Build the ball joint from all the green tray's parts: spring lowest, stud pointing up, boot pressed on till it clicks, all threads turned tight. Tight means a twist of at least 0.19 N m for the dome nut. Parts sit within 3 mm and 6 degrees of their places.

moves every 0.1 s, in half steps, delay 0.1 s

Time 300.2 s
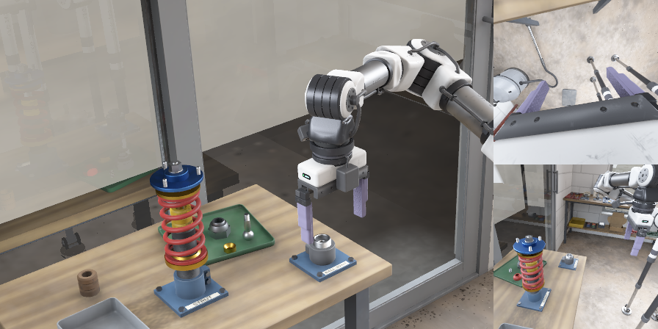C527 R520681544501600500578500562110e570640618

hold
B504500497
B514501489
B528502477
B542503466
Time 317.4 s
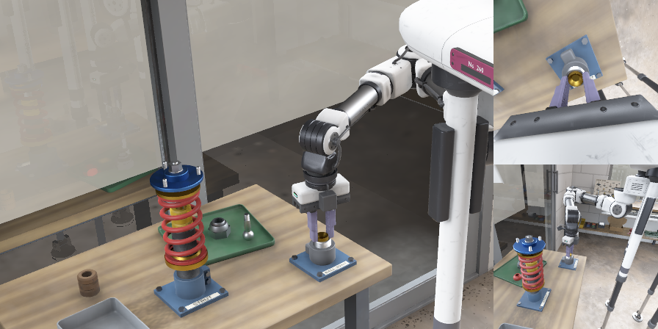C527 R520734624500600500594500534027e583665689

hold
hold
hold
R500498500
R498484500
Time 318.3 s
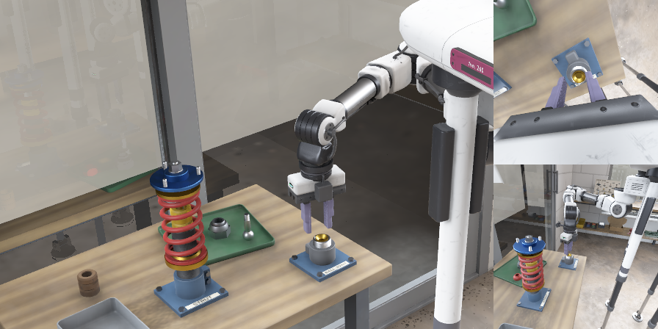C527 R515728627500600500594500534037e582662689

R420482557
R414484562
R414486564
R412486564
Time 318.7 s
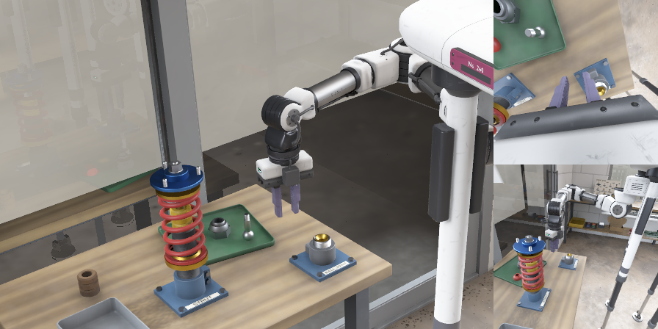C527 R498724639500600499594500534028e575661687

R414490562
R425498554
R440510543
R463522526
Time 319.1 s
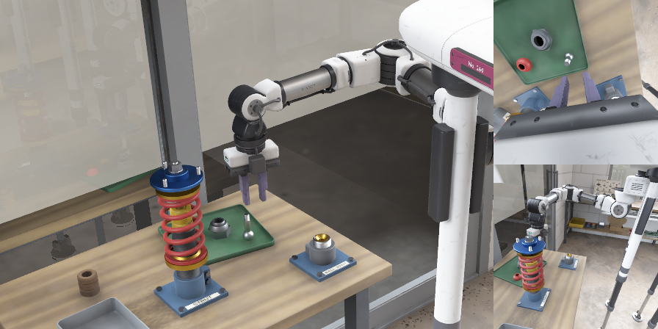C527 R482724650500600499594500534028e567661685

R483528510
R496522502
hold
hold
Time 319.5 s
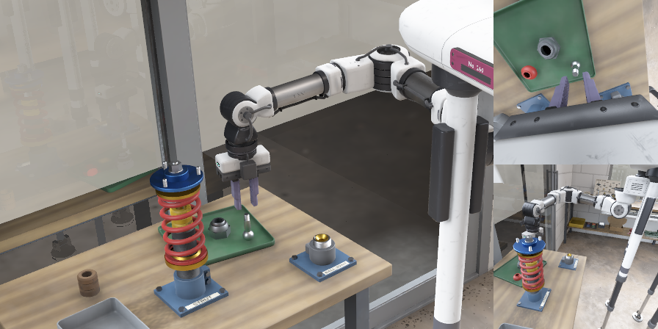C527 R480728651500600500594500534028e565664684

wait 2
R500512500
R498524498
R498532498
R500528498
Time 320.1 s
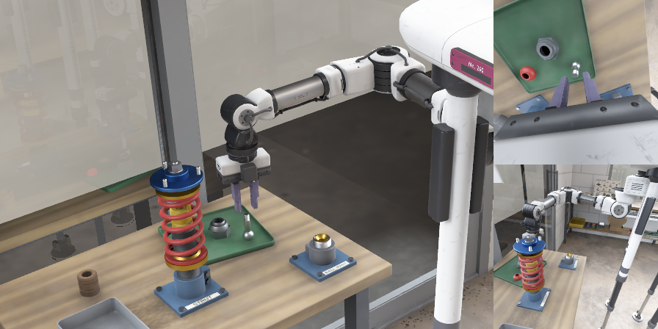C527 R480730651500600500594500534028e565665684

R500522500
R500516500
R500510500
hold
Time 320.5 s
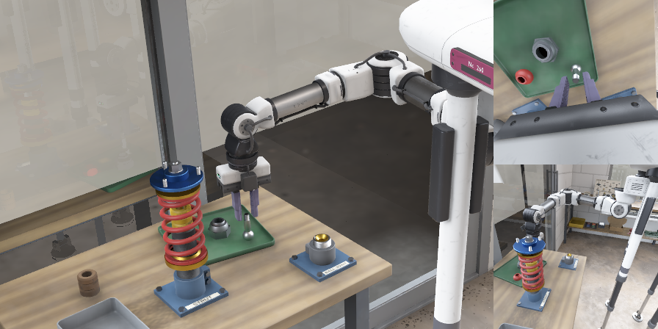C527 R480735651500600500594500534028e565667684

hold
R500500500500500500479
hold
hold
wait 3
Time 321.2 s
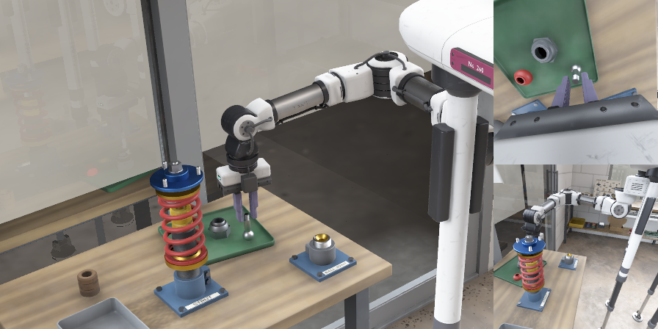C527 R480736651500600500594500534011e565667684

hold
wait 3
R500482500500498500500e504500502
R506464497500496500500
R524450483500494500500
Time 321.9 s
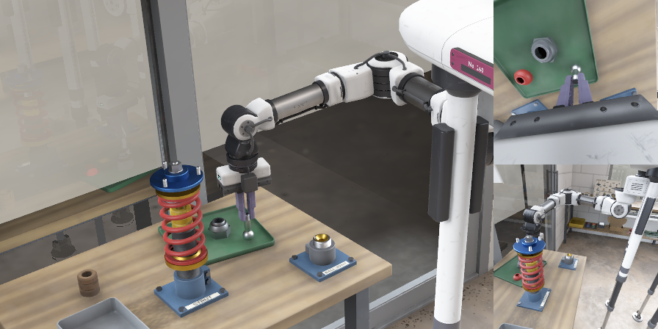C527 R480734651500600500594500535010e565667684

R545444467500492500500
R567448453500492500500
R581456445500492498500
R588460440500492498500
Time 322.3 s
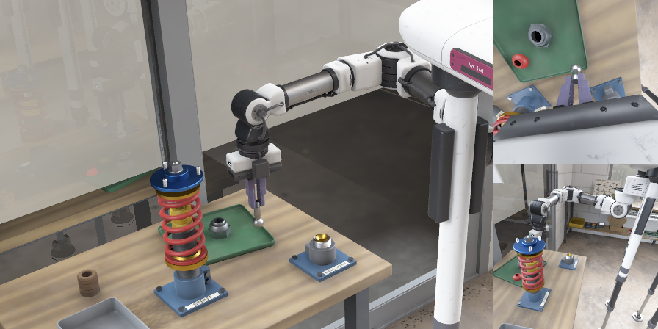C527 R488724645499600500592501540010e571662686

R588462438500492498500
R588462438500492500500
R586466438498492500500
R577476445498492498500
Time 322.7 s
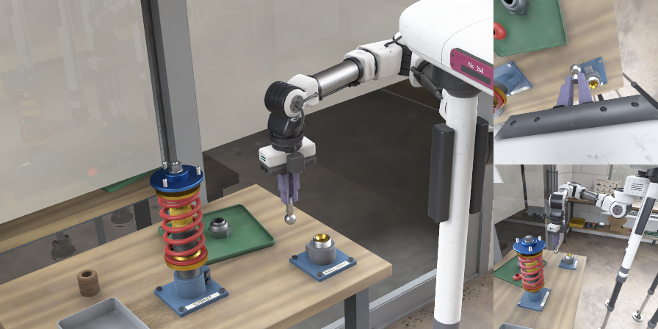C527 R506716633499600500589500545010e580656688

R564490455500492498500
R539510472500494498500
R519524486
R504520496498498500500
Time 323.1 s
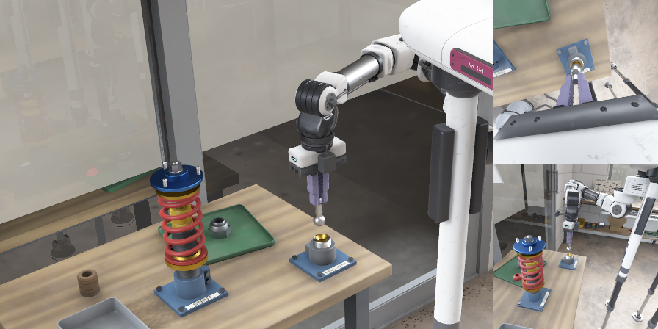C527 R520714624500600500587500550010e584655689

hold
R500500500
hold
R500502500
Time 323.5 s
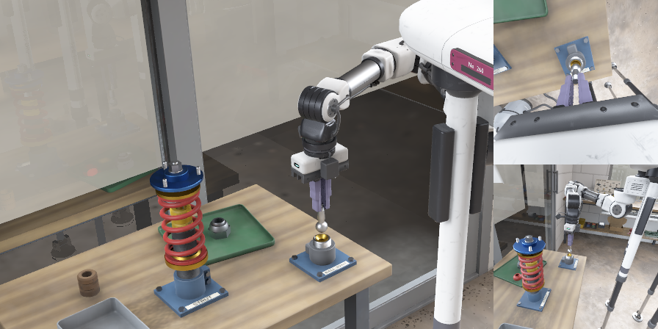C527 R520716624500600500586500550010e585656689

R500510500
R500518498
R500522498
R500520498
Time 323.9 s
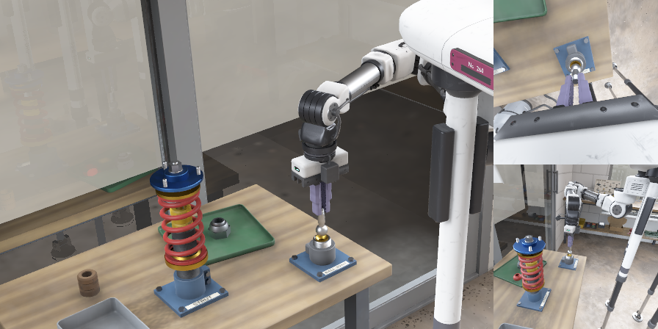C527 R520719624500600500586500550010e584657689

R500516500
R500510500
R500506500
hold
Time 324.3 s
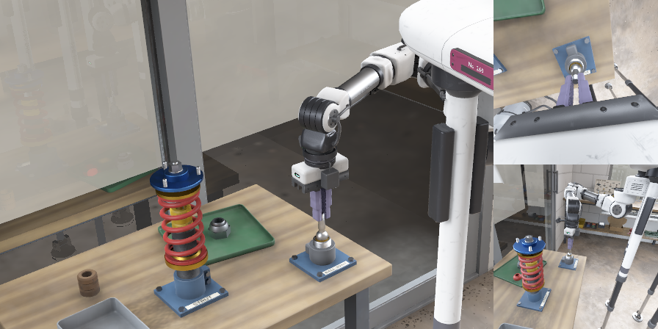C527 R520722623500600500586500550010e584658689

hold
R500502500500500500516
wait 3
R500502500
hold
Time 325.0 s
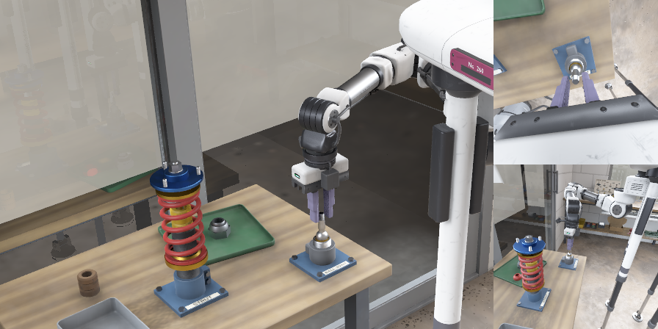C527 R520722623500600500586500550026e584659689

R500492500
R500476500500498500500
R493464507500496500536
R479462514500494500500
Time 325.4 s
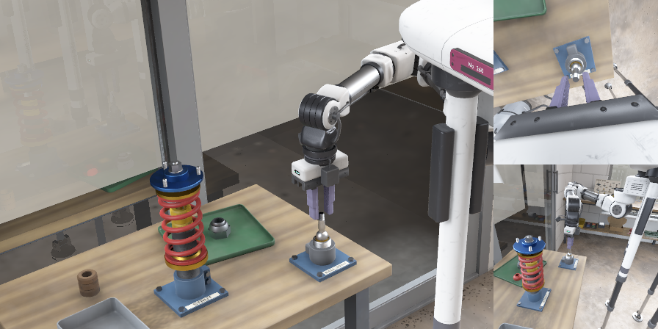C527 R520718624500600500586501552026e584657689

R459474527500494500500
R436496541500492500500
R419514553500492498500
R413524556502492500500
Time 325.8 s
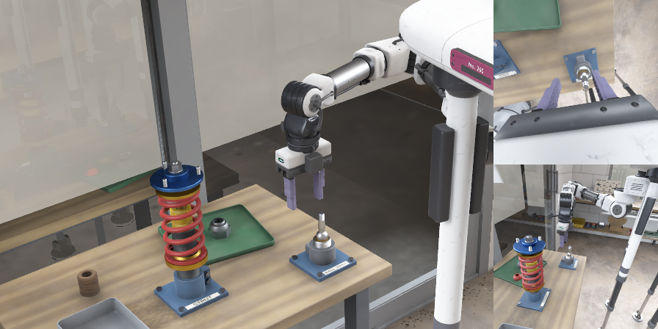C527 R508716631500600499583500556062e580657688

R411526556502494500500
R410528558500494502500
R410528558500494502500
R412528558500492502500
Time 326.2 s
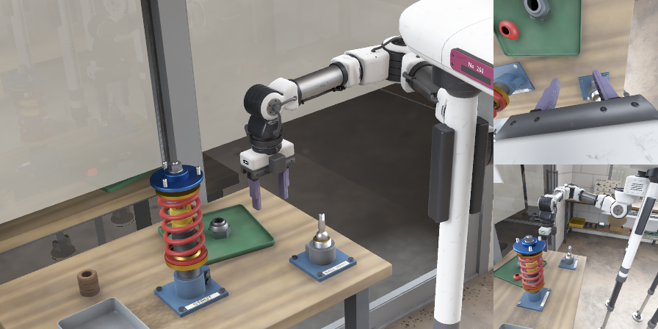C527 R489722643500600499580500560062e570661686

R412526558502492500500
R410528558502492500500
R413532556500494502500
R423538551500494502500
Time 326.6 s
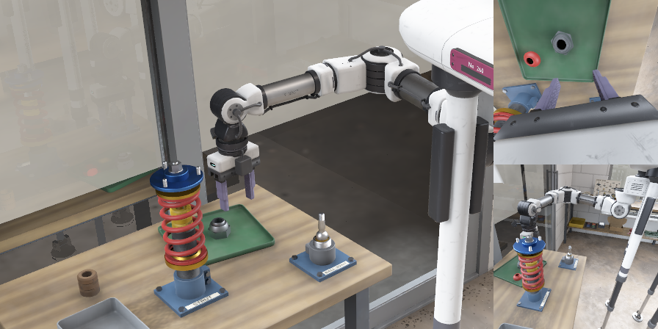C527 R473727653501600500577500564062e561663682

R444540536500494502500
R468540518502494502500
R489532507
hold
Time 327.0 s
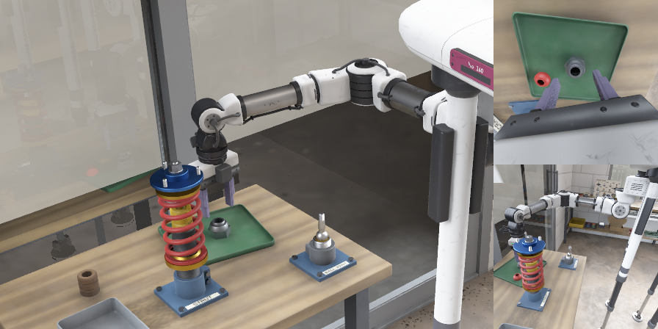C527 R463735659500600500574500567062e552669678

hold
hold
R500500500
R500502500
R498514500
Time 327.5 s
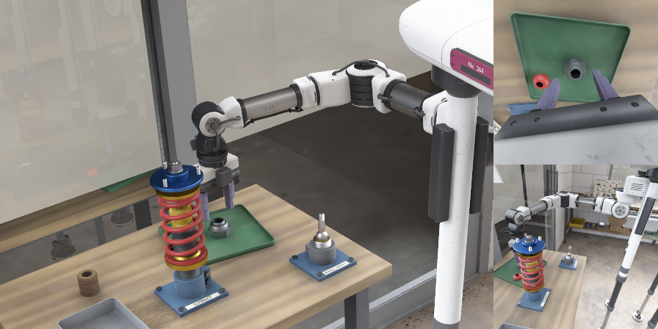C527 R463736659500600500575500567062e552669678

R498526500
R500538500
R500542500
R500540498
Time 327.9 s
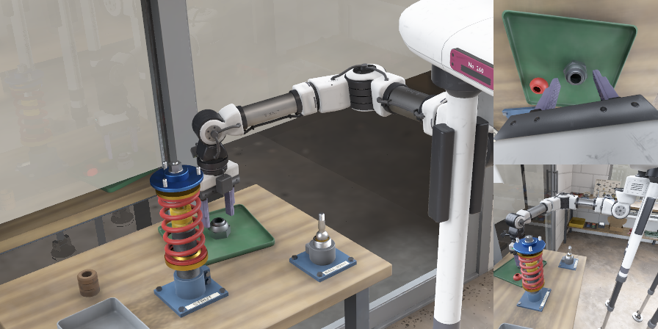C527 R463743659500600500575500567062e552673678

R500532498
R500524500
R500518500
hold
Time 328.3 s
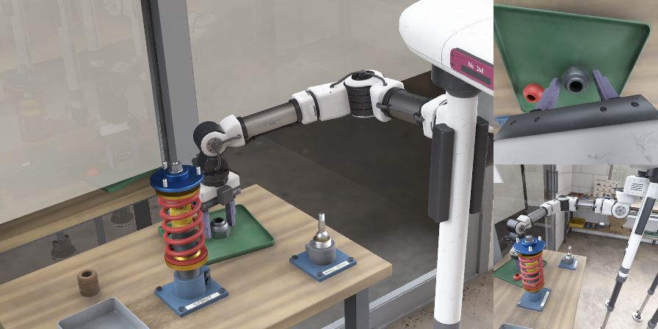C527 R463748659500600500575500567062e552675677

hold
hold
R500500502498500500472
hold
R500500500
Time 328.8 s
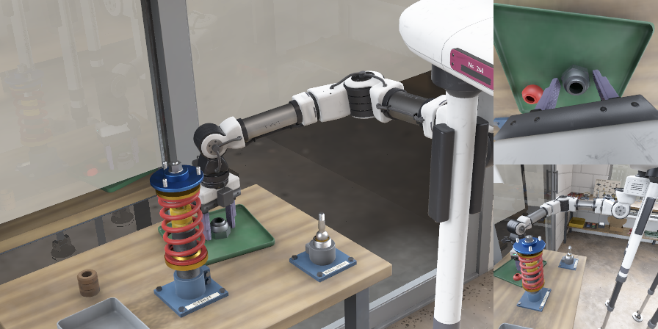C527 R463749659500600500575501567062e552676678

hold
hold
hold
hold
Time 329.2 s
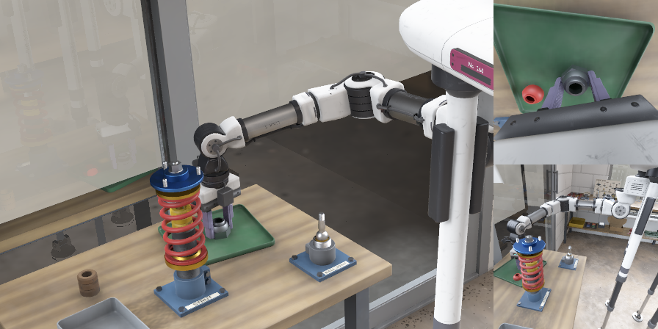C527 R463749659500600499575501567045e552676678

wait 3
R500482500502494500500e500500500
R506464497502484500500e504490504
R525446485500474500500e522470514
R545438471500468500500e537462522
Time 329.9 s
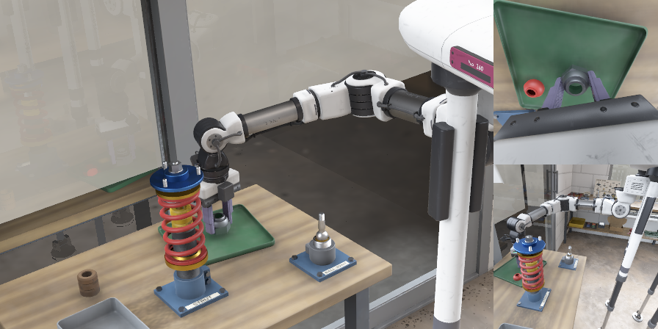C527 R464744659500600500569500572045e552675678

R566438459500466500500e547466525
R579446449500464498500
R587450444500462498500
R588452442500462498500
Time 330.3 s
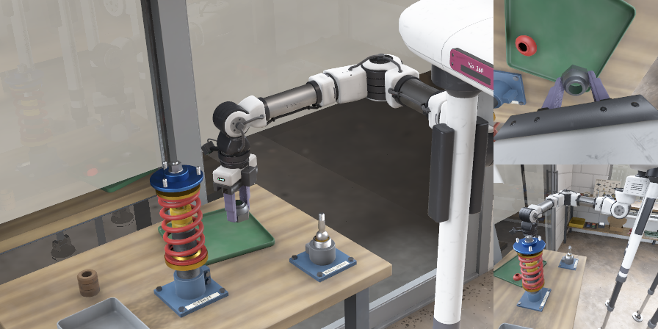C527 R478732650500600500549500587045e561668683

R587452444500464500500
R587452444498464498500
R587452444500464498500
R589452444500464498500
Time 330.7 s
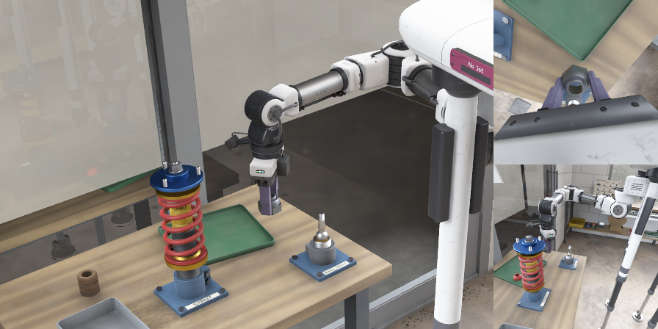C527 R496722639500600500525500597045e572662687

R589454444500464500500
R585456445500464500500
R575468452500462498500
R560484461500464498500
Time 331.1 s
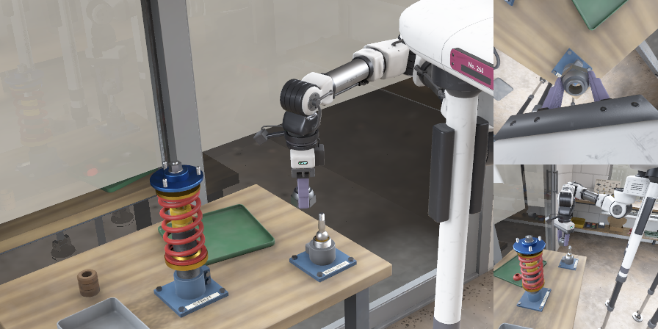C527 R515713627499600501496499600045e583657688

R538506476498470498500
R517522488498480498500
R506518495500490500500
R502506498500496500500
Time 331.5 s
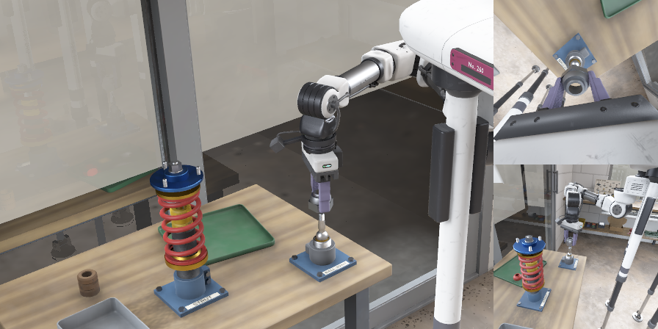C527 R520715624500600500480500598045e584659689

R500498498
hold
R498502500
R500508500
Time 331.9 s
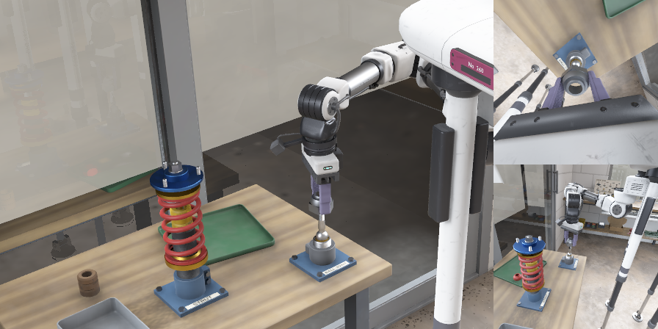C527 R520716624500600500480500598045e584659689

R500516498
R500532498
R500544498
R500550500
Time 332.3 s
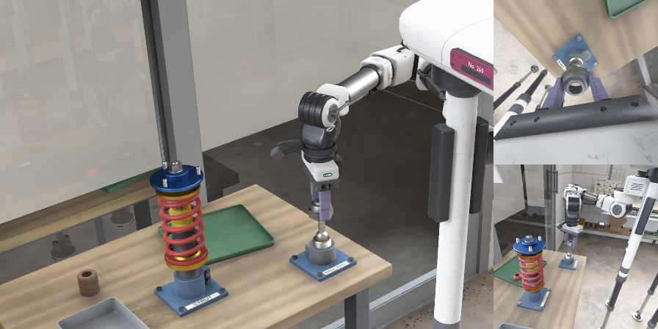C527 R520722623500600500480500598045e583662689

R500548500
R500544500
R500538500
R498530500
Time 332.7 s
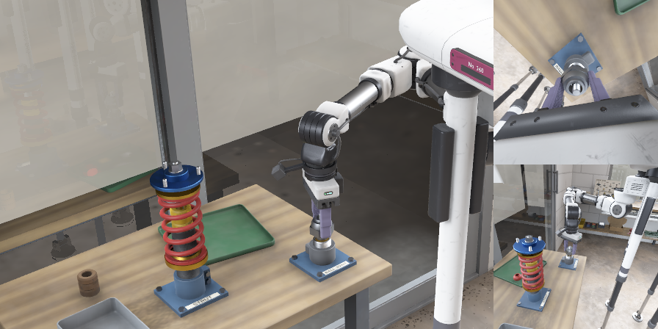C527 R520731623500600500480500598045e583666689

R500522500
R500516500e500518502
R500512500e500516500
R500508500e500508500
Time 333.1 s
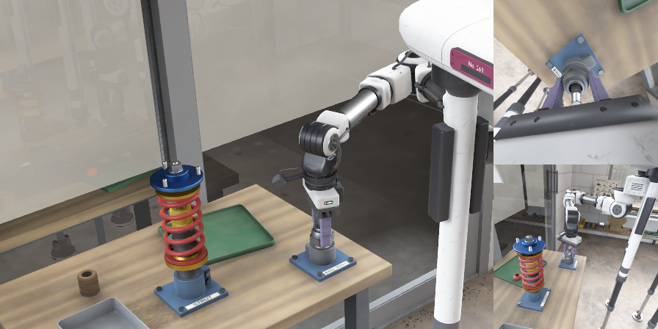C527 R520735623500600500480500598045e583669689

R500504498
hold
hold
R500504498500546500500
R500504498500592500500
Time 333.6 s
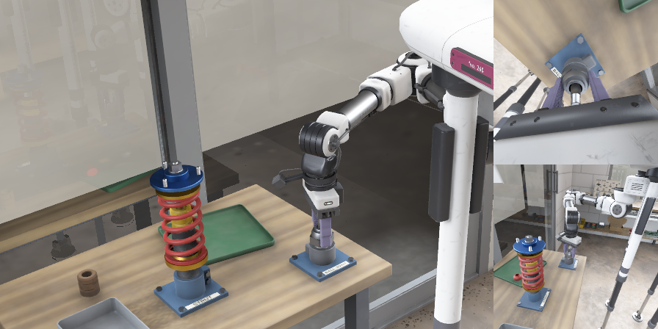C527 R520735624500600500482500598045e583670689

R500504498500614500500
R500504498500616500500e498514500
R500504498498618500500
R500504498498618502500
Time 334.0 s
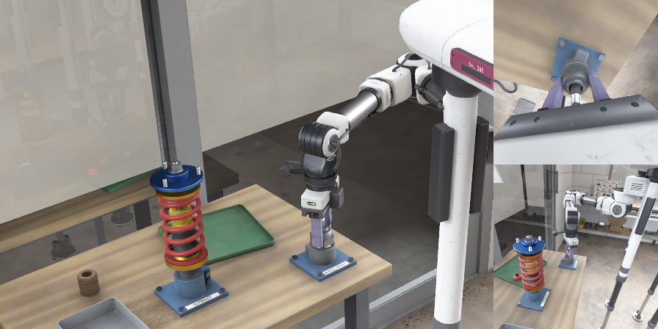C527 R520735623500600500558500582045e583672689

R500504498498618502500e504516500
R500504498498618502500
R500504498498618502500
R500504498498618502500
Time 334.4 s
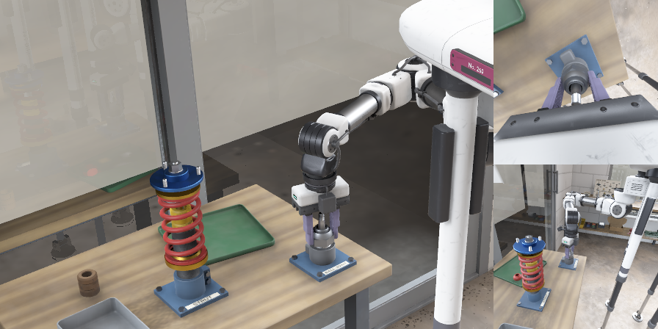C527 R520736623501600500599499513045e583674689

R500504498498618502500e506524499
R500504498498618502500
R500504498498618502500
R500504498498618502500
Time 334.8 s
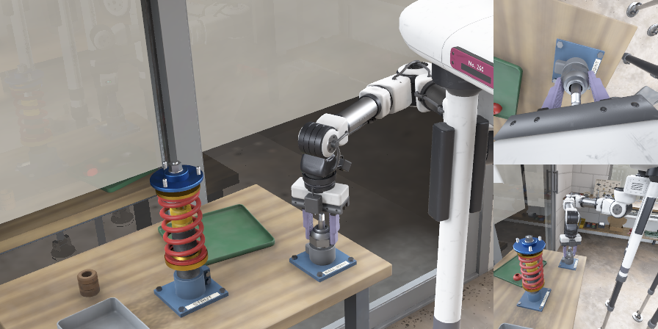C527 R520736623501600500576499435045e583677689

R500504498498618502500
R500504498500618502500e506524501
R500504498500618504500
R500504498500618504500
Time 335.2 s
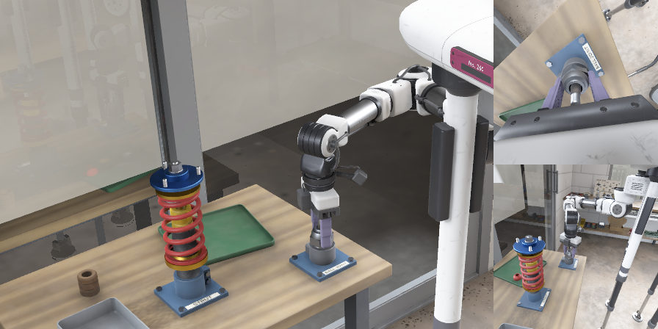C527 R520736623501600500504500400045e583681689

R500504498500618502500
R500504498500618502500
R500504498500618502500e502528496
R500504498500618502500
